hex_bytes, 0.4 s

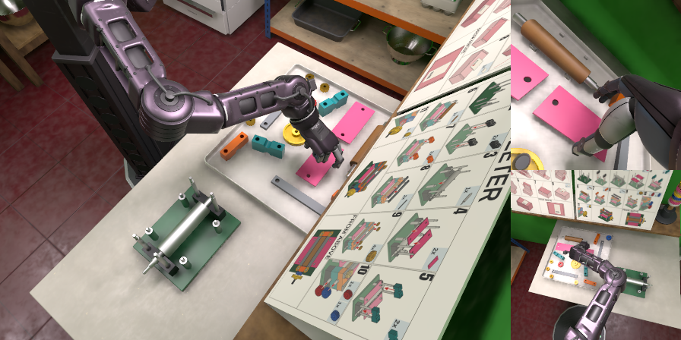R 130 751 450, 0 100 0, 79 0 -62, 71, tips 13 -3 105, 20 81 106, 6 81 106, -8 33 55, -18 33 50. Base. Camera 802, -4 88 48, 100 4 0

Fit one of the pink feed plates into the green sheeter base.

8007F592C8008008001CA800800800800800800800800800800800800800800800800800800
